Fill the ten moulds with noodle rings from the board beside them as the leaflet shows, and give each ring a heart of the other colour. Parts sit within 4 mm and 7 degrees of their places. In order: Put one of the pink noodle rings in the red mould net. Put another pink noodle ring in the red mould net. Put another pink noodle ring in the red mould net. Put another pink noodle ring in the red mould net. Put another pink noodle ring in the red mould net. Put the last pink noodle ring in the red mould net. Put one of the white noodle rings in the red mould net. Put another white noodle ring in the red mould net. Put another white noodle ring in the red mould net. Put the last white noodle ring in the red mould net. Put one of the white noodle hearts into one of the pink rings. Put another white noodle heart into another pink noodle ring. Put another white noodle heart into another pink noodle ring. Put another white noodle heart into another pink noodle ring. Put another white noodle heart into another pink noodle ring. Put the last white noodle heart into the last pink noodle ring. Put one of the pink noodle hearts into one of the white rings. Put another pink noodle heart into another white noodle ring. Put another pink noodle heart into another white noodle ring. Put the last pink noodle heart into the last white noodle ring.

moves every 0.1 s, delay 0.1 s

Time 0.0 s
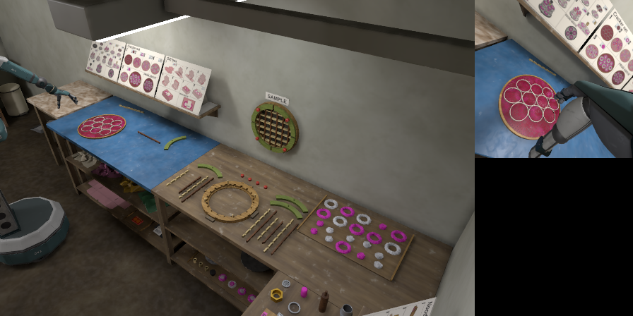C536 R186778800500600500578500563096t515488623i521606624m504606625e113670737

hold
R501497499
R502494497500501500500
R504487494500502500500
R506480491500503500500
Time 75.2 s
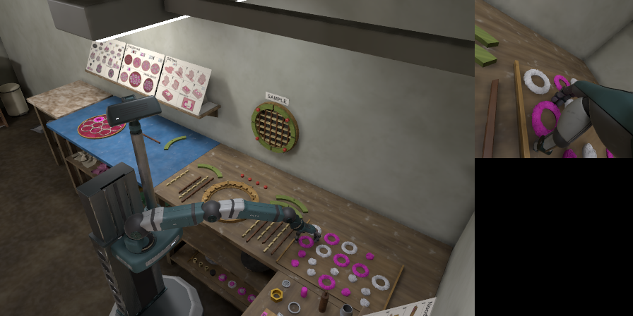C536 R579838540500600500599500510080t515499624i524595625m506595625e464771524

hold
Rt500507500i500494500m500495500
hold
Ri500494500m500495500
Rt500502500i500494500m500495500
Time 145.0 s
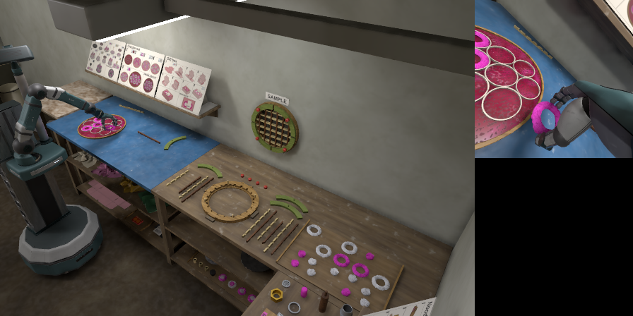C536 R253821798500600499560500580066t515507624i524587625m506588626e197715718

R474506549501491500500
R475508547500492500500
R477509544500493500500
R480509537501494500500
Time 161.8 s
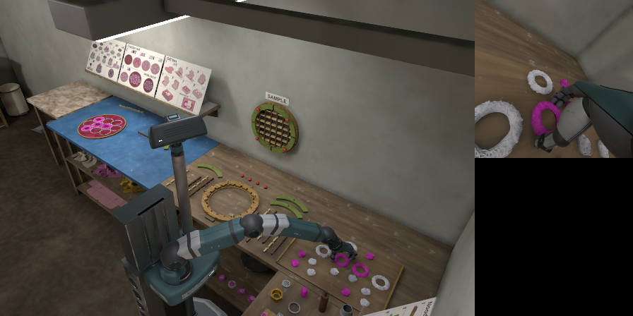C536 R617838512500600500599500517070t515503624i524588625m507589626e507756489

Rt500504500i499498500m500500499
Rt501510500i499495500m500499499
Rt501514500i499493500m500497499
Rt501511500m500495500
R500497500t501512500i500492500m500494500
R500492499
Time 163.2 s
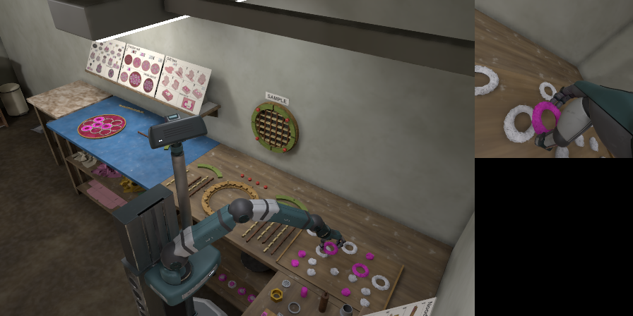C536 R598823521501600500597499524066t515506624i524586625m507587625e492731492

R455495526500494501500
R454496526500494501500
R454497527500493501500
R455497527500493501500
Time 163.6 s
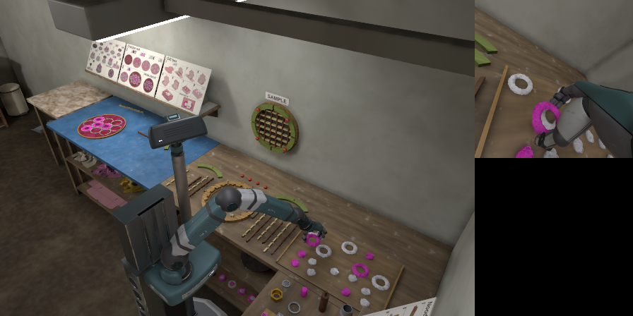C536 R578822531501600500594499533066t515506624i524586625m507587625e481720494

R455497527500493501500
R454496527500492501500
R455496526500492501500
R458497525500492501500
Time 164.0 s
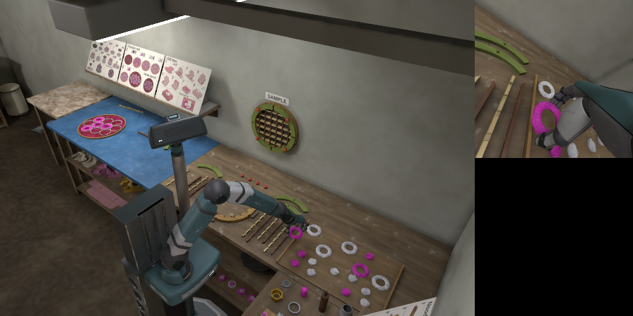C536 R559820542500600500590500544066t515506624i524586625m507587625e470713496

R463498522500493501500
R469498519500494500500
R477498515500495500500
R485498510500497501500
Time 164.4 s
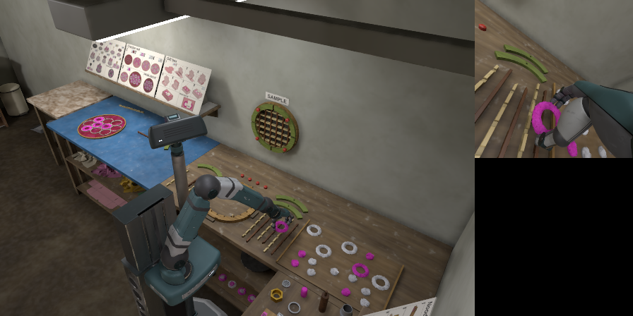C536 R544819550501600500585499553066t515506624i524586625m507587625e463710496

R491500506
R496500503
hold
hold
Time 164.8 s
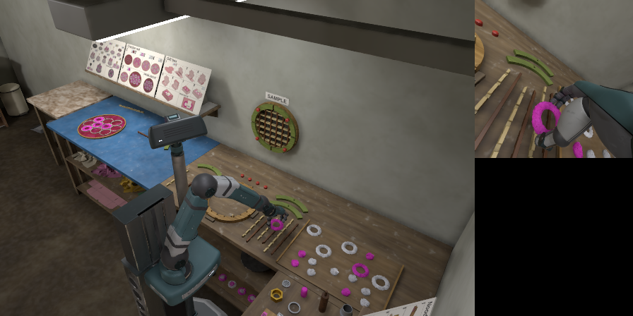C536 R541819552500600500584500554066t515506624i524586625m507587625e462709496

hold
hold
B497500500
B493500500
B488500500
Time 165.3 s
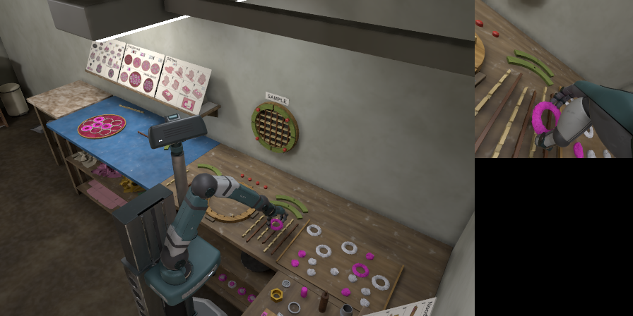C536 R540819553500600500584500554066t515506624i524586625m507587625e461709497

B485500501
B481500501
B478500501
B474500501
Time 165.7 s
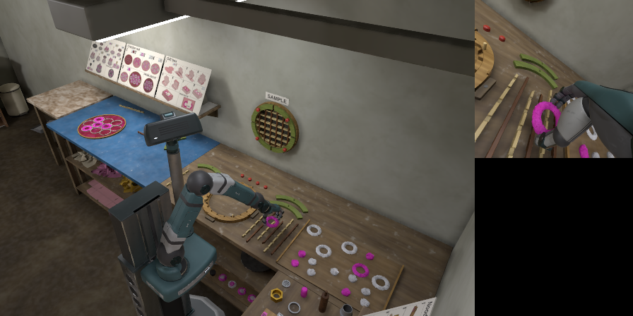C536 R533819559500600500584500554066t515506624i524586625m507587625e455709503

B470500501
B466500501
B463500501
B460500501
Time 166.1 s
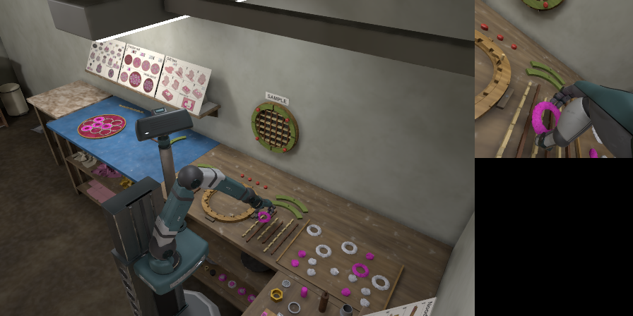C536 R523819568500600500584500554066t515506624i524586625m507587625e444709512

B457500502
B454500502
B451500502
B448500502
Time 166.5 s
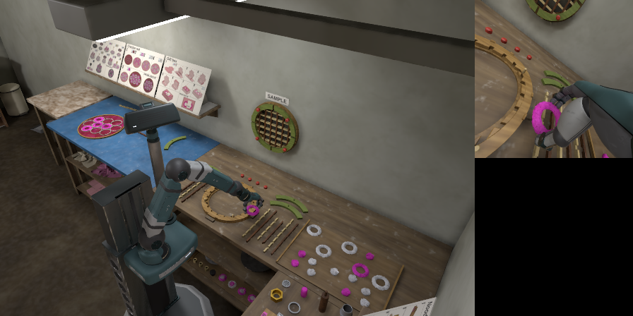C536 R507819581500600500584500555066t515506624i524586625m507587625e429709525

B445500502
B442500502
B440500502
B438500502
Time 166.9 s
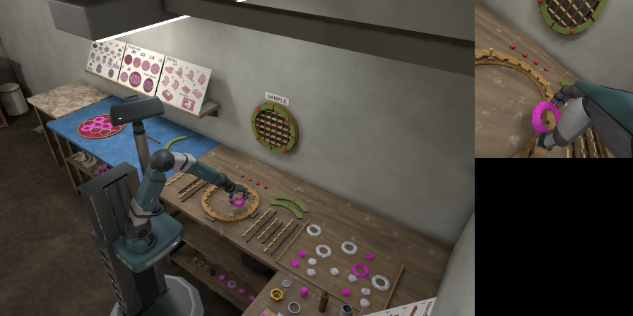C536 R488819598500600500583500555066t515506624i524586625m507587625e410709541

B436500502
B433500502
B431500503
B430500503
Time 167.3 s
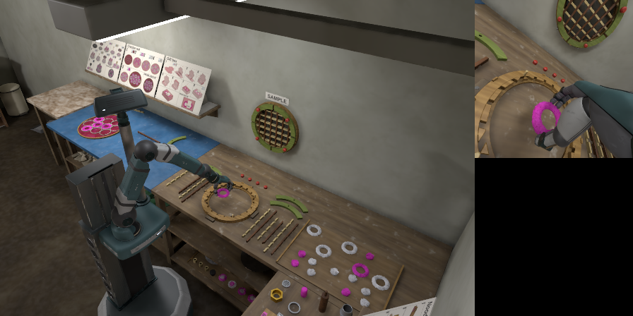C536 R465819617500600500583500556066t515506624i524586625m507587625e387709560

B429500503
B428500503
B426500503
B425500502
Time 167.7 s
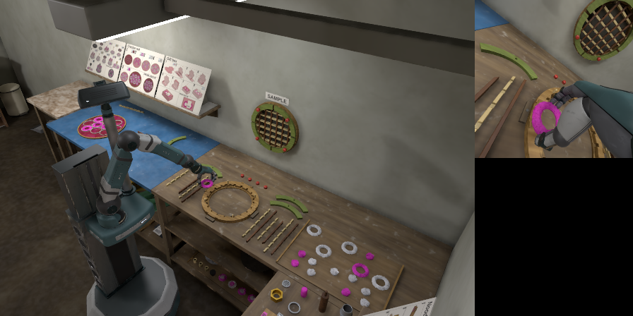C536 R437819640500600500583500556066t515506624i524586625m507587625e363709580

B425500502
B424500503
B424499503
B423499503
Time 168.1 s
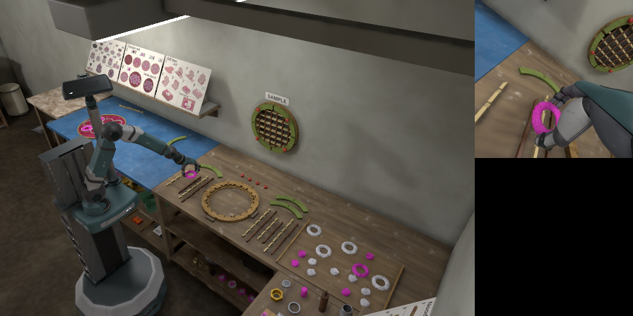C536 R414819660500600500582500557066t515506624i524586625m507587625e337709601

B424500501
B424500501
B425500502
B425500503
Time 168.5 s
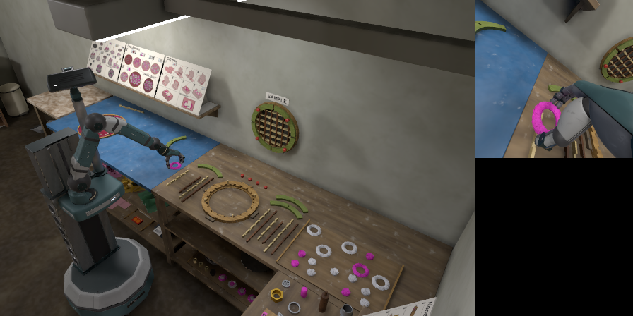C536 R384819683500600500582500558066t515506624i524586625m507587625e311709622

B426500502
B427500503
B428500503
B429500503
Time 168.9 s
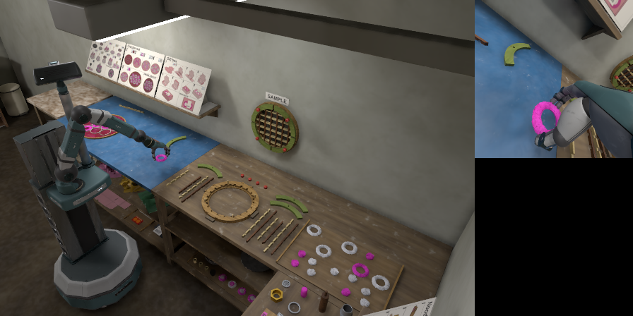C536 R358819704500600500581500558066t515506624i524586625m507587625e286709642

B432500502
B433500502
B435500503
B437499503
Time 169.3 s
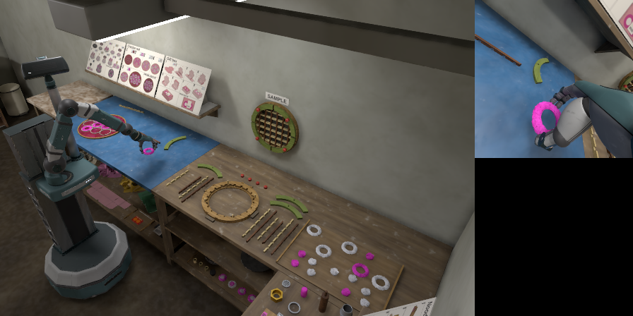C536 R338819720500600500581500559066t515506624i524586625m507587625e262709660

B439499502
B442500500
B444500500
B447500501
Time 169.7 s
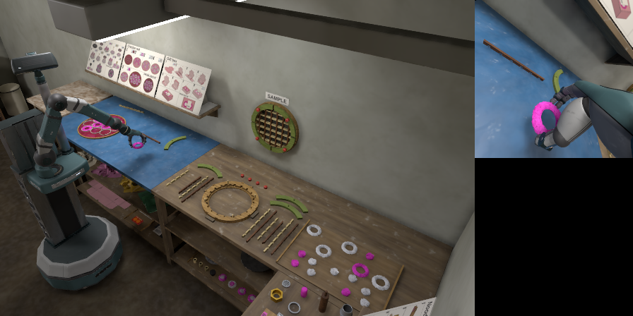C536 R317819736500600500581500559066t515506624i524586625m507587625e242709676

B450500502
B453500502
B456500502
B459500501
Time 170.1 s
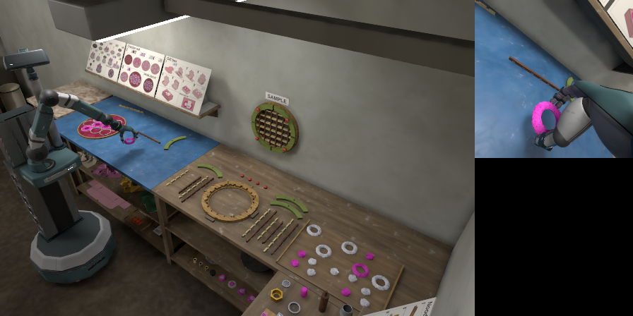C536 R298819751500600500580500560066t515506624i524586625m507587625e225709689

B462500501
B466500501
B470500501
B473500501
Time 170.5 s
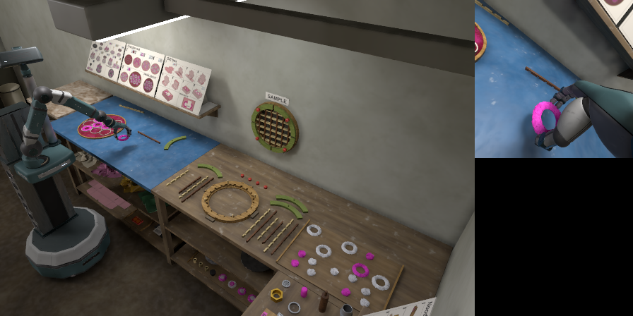C536 R286819759500600500580500560066t515506624i524586625m507587625e213709698

B476500501
B480500501
B484500501
B488500500
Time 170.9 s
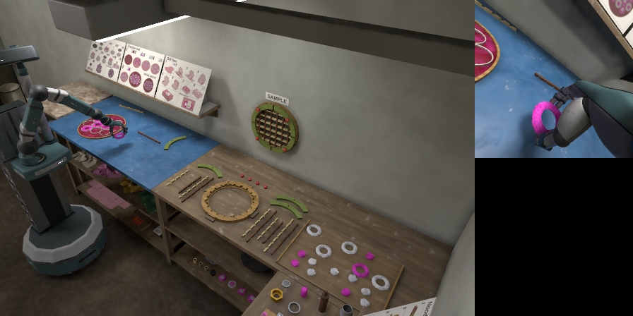C536 R280819764500600500580500560066t515506624i524586625m507587625e205709703

B492500500
B495500500
hold
hold
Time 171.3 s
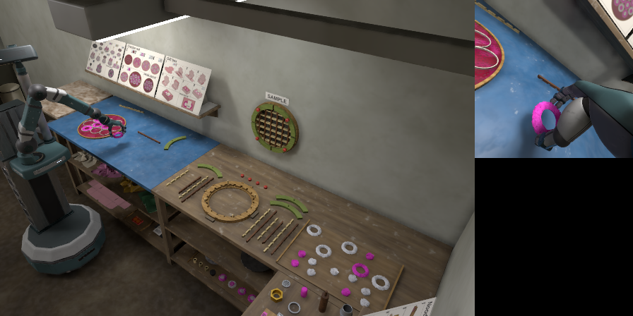C536 R278819766500600500580500560066t515506624i524586625m507587625e203709705

hold
R499500505500499500500
R497500511500498500500
R495501519500496500500
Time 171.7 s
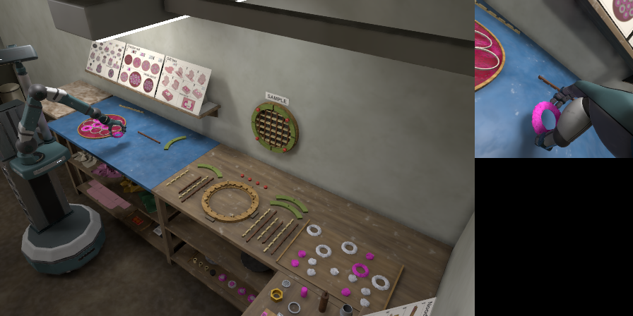C536 R277819768500600500579500561066t515506624i524586625m507587625e204710706

R493502528500494500500
R491503538500493500500
R489503545501492500500
R487503549501491500500
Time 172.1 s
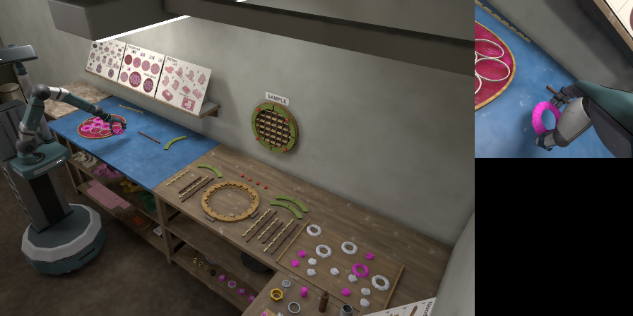C536 R274820783500600500572500569066t515506624i524586625m507587625e205713713

R487503551501491500500
R487504552501492500500
R487504551501492500500
R486503551501492500500
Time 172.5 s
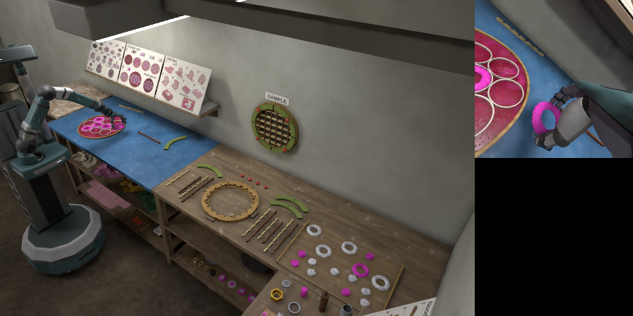C536 R268822805500600500563500578066t515506624i524586625m507587625e207720723

R486503551501493500500
R487504551501493500500
R487505550501493500500
R487506548501494500500
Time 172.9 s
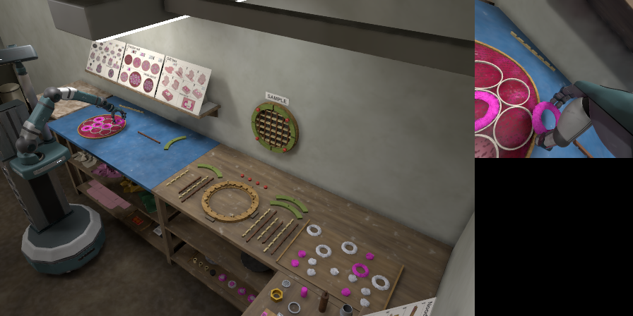C536 R263824827500600500555500584066t515506624i524586625m507587625e207730735

R488507544501495500500
R491508536501496500500
R493509527501497500500
R495509517501498500500
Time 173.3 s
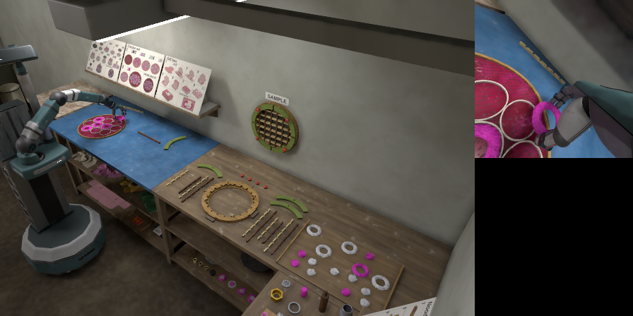C536 R258827842500600500549501587066t515506624i524586625m507587625e207741744

R497508509
hold
R500501501
hold
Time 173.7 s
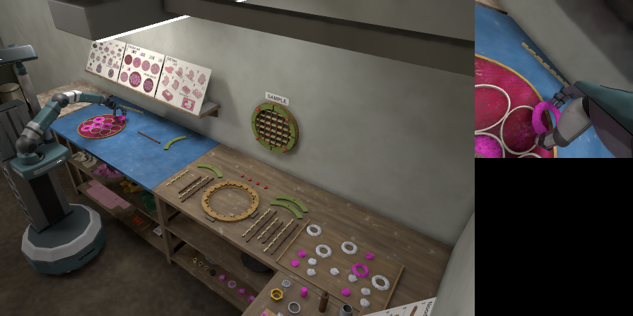C536 R258829845500600500549500587066t515506624i524586625m507587625e208743746

hold
R496500499500499500500
R492501498
R489504497500498500500
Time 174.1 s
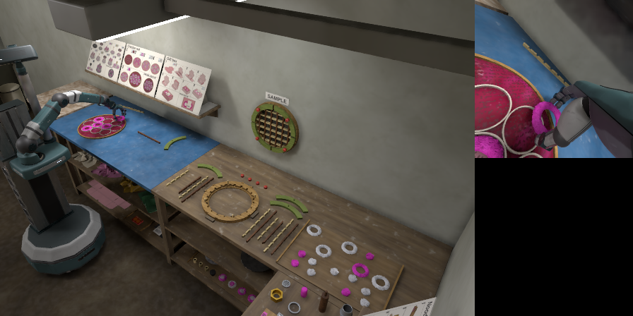C536 R256830844500600500548500588066t515506624i524586625m507587625e207743746

R487507496
R486509496500498500500
R487510497
R490510498500499500500
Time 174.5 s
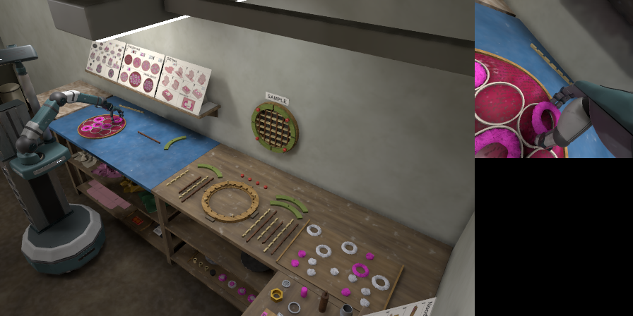C536 R251834843500600500546500589066t515506624i524586625m507587625e205741745

R494509499
R497507500
R499505500
hold
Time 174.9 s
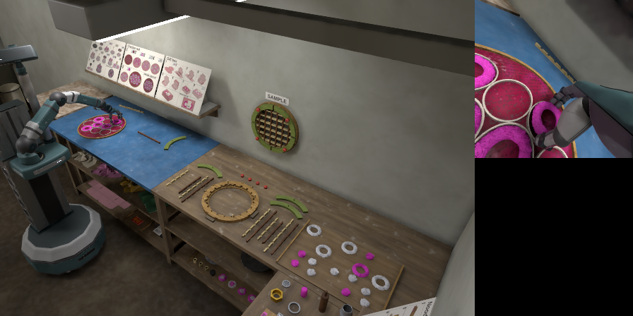C536 R249837843500600500545500589066t515506624i524586625m507587625e205741746

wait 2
R500499499t501505500i499497500m500498500
R500498499t500501500i500499500m500499500
R500496500t500498500i500502500m500502500
R500494500t500496500i500504500m500505500
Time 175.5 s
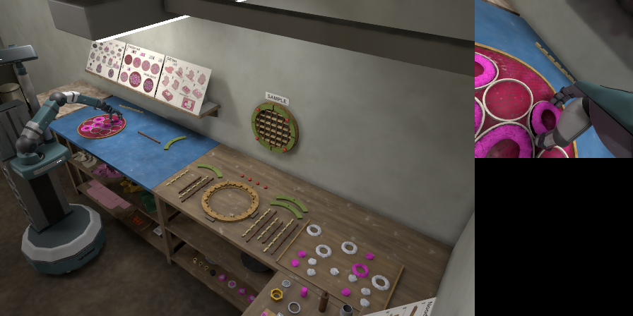C536 R249836842500600500545500589068t515505624i524587625m507588625e205741746

R500491500t500494500i500509500m500508500
R500487499t500494500m500506500
R502478494t500497500i500504500m500502500
R505471486500502500500
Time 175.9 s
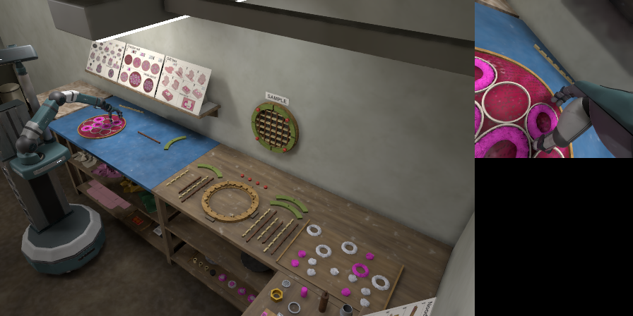C536 R250830842500600500545500589082t515498624i524595625m507595625e204738744

R510471472500504500500t500501500
R514477459500505500500
R517484452500506500500
R518490449499507500500
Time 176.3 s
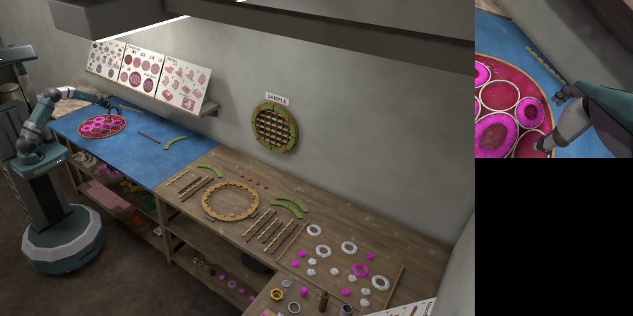C536 R254821829500600501551499586081t515499624i524595625m507594625e203725733

R520496447499508501500
R521498446499509500500
R520499446500509500500
R520500446499509500500
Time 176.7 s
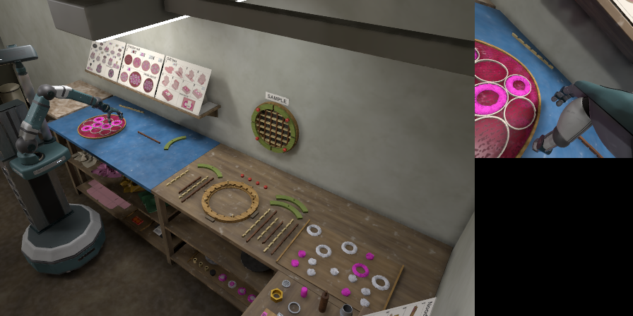C536 R263819806500600501561499579081t515499624i524595625m507594625e203717721

R521501446499509500500
R521501446499510500500
R520500447499510500500
R519499450499509500500
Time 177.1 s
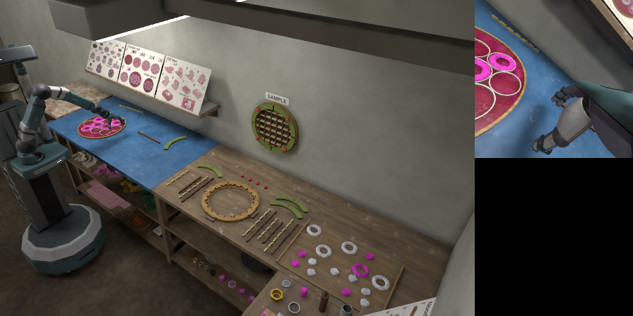C536 R271819784500600501572499570081t515499624i524595625m507594625e203712711

R517500457499508500500
R514500465499507500500
R510500475500505500500
R506500484500503500500
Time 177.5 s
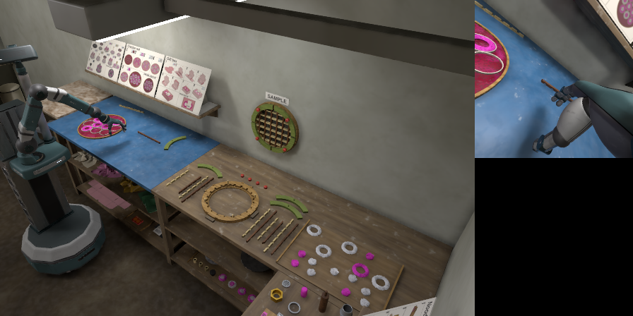C536 R278819768500600500579500561081t515499624i524595625m507594625e203710705

R504500492
hold
hold
hold
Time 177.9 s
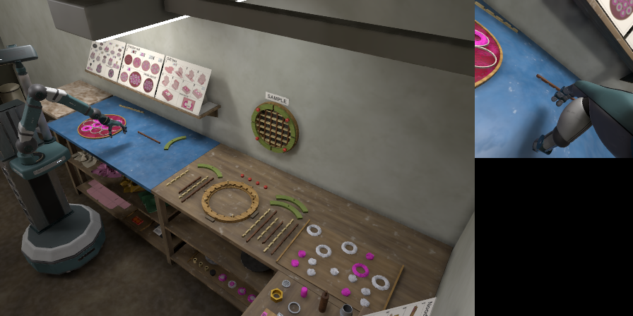C536 R279819765500600500580500560081t515499624i524595625m507594625e204709704

hold
B502500500
B505500500
B510500500
R500500499 B514500500
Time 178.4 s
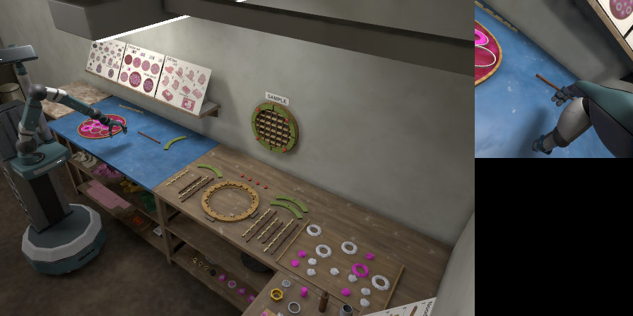C536 R280819764500600500580500560081t515499624i524595625m507594625e205709703

B518500499
B522500499
B527500499
B531500499
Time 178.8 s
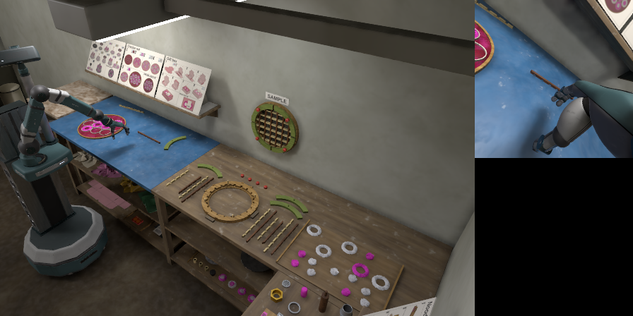C536 R287819759500600500580500560081t515499624i524595625m507594625e213709697

B534500499
B537500499
B541500499
B545500498
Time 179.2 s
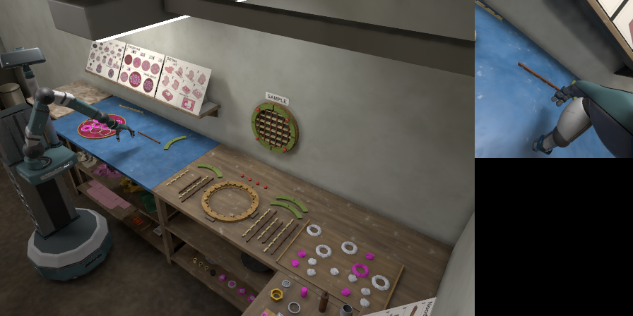C536 R299819749500600500580500559081t515499624i524595625m507594625e226709688

B548500498
B551500498
B554500498
B557500498
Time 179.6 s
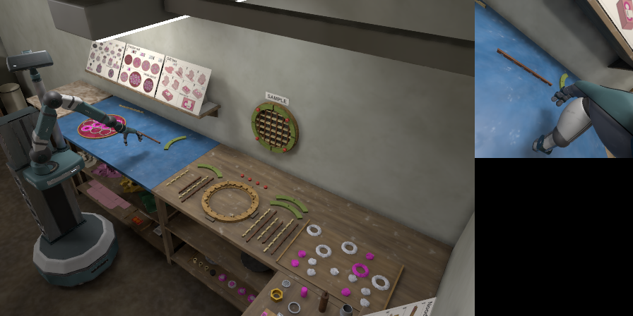C536 R317819736500600500581500559081t515499624i524595625m507594625e244709674

B560500498
B562500498
B564500498
B567500498
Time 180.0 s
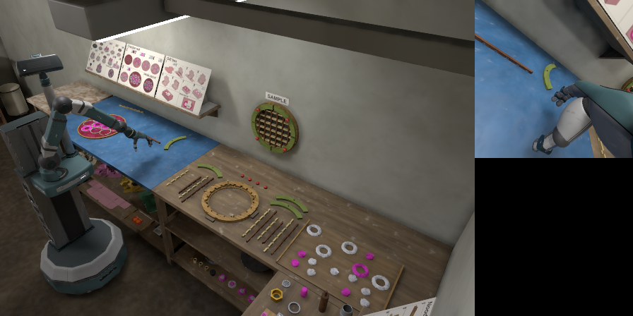C536 R338819719500600500581500558081t515499624i524595625m507594625e265709658

B568500498
B570500497
B572500497
B573500497
